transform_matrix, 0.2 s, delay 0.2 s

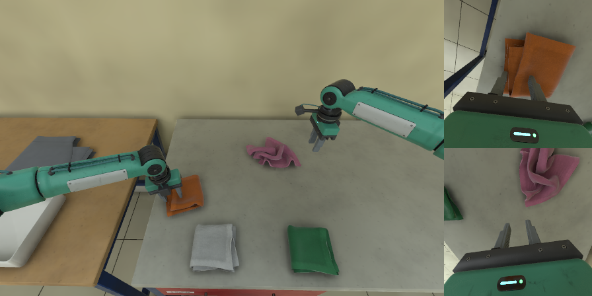R 652 -342 967, 0 -1 -100, 100 1 0, 34. L 517 182 833, 1 -11 -99, 24 -96 11, 47. Base. Head 0 46. Camera 137 -1 1483, 69 0 -72, 0 -100 0
right matrix: -0.014 1.000 -0.004 0.652 1.000 0.014 -0.007 -0.342 -0.007 -0.004 -1.000 0.967; gripper: 0.034
left matrix: 0.970 0.241 0.014 0.517 0.241 -0.964 -0.114 0.182 -0.014 0.114 -0.993 0.833; gripper: 0.047
base: 0.000 0.000 0.000
head: -0.002 0.799

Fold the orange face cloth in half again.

right matrix: -0.014 1.000 -0.004 0.652 1.000 0.014 -0.006 -0.342 -0.006 -0.004 -1.000 0.967
left matrix: 0.970 0.240 0.021 0.517 0.241 -0.964 -0.114 0.182 -0.007 0.115 -0.993 0.829; gripper: 0.044
